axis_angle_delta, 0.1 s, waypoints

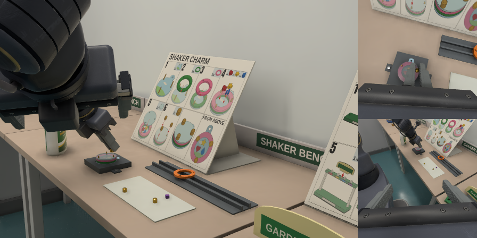R 279 -92 266, 25 82 -51, 96 -25 8, 110. L 460 415 61, 54 22 -81, 37 -93 0, 9. Camera 200 -570 370, 40 89 -23, 91 -41 1

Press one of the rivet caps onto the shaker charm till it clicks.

right position: 0.0 0.0 0.0
left position: -0.4 2.8 -0.4; rotation: -0.04 0.05 1.00 1.0; gripper: 0.0
